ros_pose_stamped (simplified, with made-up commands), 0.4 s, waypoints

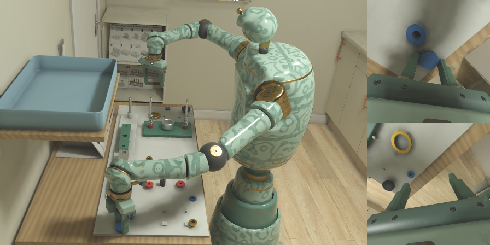R 480 -346 143, -1 -1 -100, 86 -51 0, 84. L 566 505 25, -1 0 -100, -50 87 0, 43. Base. Camera 474 1469 964, -7 -86 -50, -100 5 7
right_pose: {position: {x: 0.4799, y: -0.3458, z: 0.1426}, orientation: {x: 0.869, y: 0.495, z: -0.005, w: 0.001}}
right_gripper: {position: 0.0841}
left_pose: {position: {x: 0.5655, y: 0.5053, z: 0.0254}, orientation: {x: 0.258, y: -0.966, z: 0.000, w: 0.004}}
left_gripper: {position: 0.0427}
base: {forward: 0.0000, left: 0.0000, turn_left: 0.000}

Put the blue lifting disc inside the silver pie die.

right_pose: {position: {x: 0.4801, y: -0.3458, z: 0.1428}, orientation: {x: 0.869, y: 0.495, z: -0.005, w: 0.001}}
left_pose: {position: {x: 0.5654, y: 0.5054, z: 0.0320}, orientation: {x: 0.258, y: -0.966, z: 0.000, w: 0.003}}
left_gripper: {position: 0.0315}
base: {forward: -0.0001, left: 0.0000, turn_left: 0.000}
